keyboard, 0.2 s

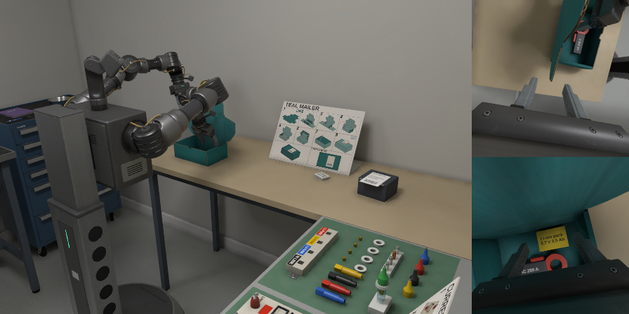R -154 676 1935, 29 89 36, 78 0 -63, 83. L -292 528 2118, 21 96 -21, -63 -3 -78, 48. Base. Camera 1607, -1 37 93, 100 3 0

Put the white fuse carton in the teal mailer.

R> d10 r37 s19 e1
